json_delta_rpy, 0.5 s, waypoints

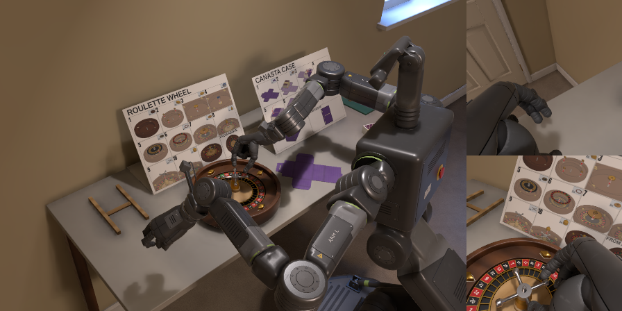R 463 160 910, 5 44 -89, 99 -10 0, 19, tips 15 23 124, 15 71 126, 6 43 74, -10 41 66, -22 39 59. L 439 542 926, 37 -14 -92, -36 -93 0, 44, tips 15 -17 124, 24 -76 125, 6 -76 125, -10 -40 66, -21 -38 59. Base. Camera -211 1104 1824, 48 -64 -60, -80 -60 1

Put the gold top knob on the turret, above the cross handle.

{"right": {"position": {"x": -0.9, "y": -11.9, "z": 4.9}, "rotation": {"roll": 0.0, "pitch": 0.1, "yaw": 0.0}, "thumb": {"thumb_x": 0.4, "thumb_y": -0.6, "thumb_z": 0.0}, "index": {"index_x": -0.2, "index_y": -0.4, "index_z": 0.0}, "middle": {"middle_x": 0.0, "middle_y": 0.3, "middle_z": -0.2}, "ring": {"ring_x": 0.0, "ring_y": -0.7, "ring_z": 0.2}, "little": {"little_x": 0.4, "little_y": -0.1, "little_z": -0.6}}, "left": {"position": {"x": 0.1, "y": -0.1, "z": 0.0}, "rotation": {"roll": 0.0, "pitch": -0.1, "yaw": 0.0}, "thumb": {"thumb_x": 0.5, "thumb_y": 0.1, "thumb_z": 0.0}, "index": {"index_x": 0.0, "index_y": -0.6, "index_z": 0.0}, "middle": {"middle_x": -0.2, "middle_y": -0.4, "middle_z": 0.1}, "ring": {"ring_x": -0.1, "ring_y": -0.2, "ring_z": -0.7}, "little": {"little_x": 0.6, "little_y": -0.2, "little_z": -0.3}}, "base": {"forward": -0.1, "left": -0.1, "turn_left": 0.0}}
